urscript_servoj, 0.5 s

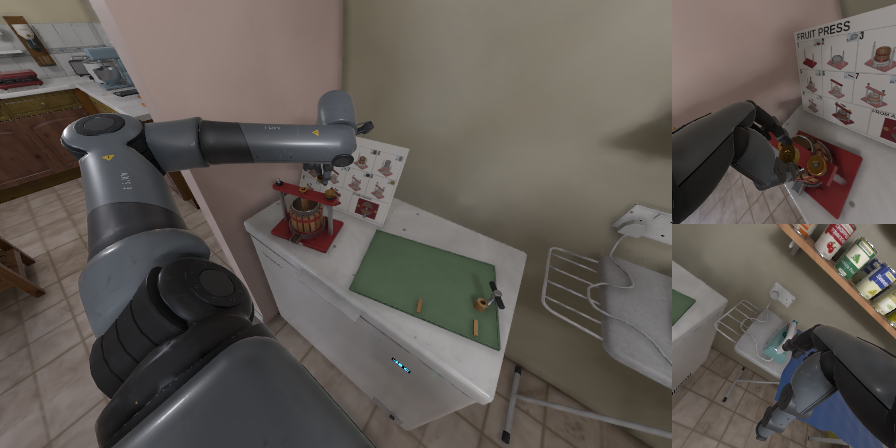R joints 6 75 32 125 79 -97 27, 466 -414 364, 0 0 -100, 100 0 0, 96, tips 17 -13 122, 29 106 123, 6 107 125, -18 107 121. L joints 40 101 -38 123 67 -99 113, 499 458 253, 1 0 -100, -23 -97 0, 12, tips 17 -26 124, 25 -65 125, 6 -44 64, -14 -42 56. Torso joints 684. Base. Head 42 43. Camera 112 55 594, 54 48 -69, 67 -75 0
servoj([0.0965, 1.3159, 0.5641, 2.1738, 1.3756, -1.6966, 0.4789]) # right
rq_move(0) # right
set_thumb([0.017, -0.013, 0.122]) # right
set_index([0.029, 0.106, 0.123]) # right
set_middle([0.006, 0.107, 0.125]) # right
set_ring([-0.018, 0.107, 0.121]) # right
servoj([0.6928, 1.7561, -0.6598, 2.1433, 1.1635, -1.7217, 1.9654]) # left
rq_move(222) # left
set_thumb([0.017, -0.026, 0.124]) # left
set_index([0.025, -0.065, 0.125]) # left
set_middle([0.006, -0.044, 0.064]) # left
set_ring([-0.014, -0.042, 0.056]) # left
set_torso([0.684])
set_base([0.000, 0.000, 0.0000])
set_head([0.7280, 0.7560])

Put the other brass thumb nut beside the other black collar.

servoj([0.6018, 1.9068, -0.6796, 1.9475, 1.2597, -1.6336, 1.9715]) # left
rq_move(255) # left
set_thumb([0.020, -0.042, 0.119]) # left
set_index([0.024, -0.049, 0.120]) # left
set_middle([0.006, -0.045, 0.064]) # left
set_ring([-0.013, -0.043, 0.056]) # left
set_base([0.000, 0.000, 0.0001])
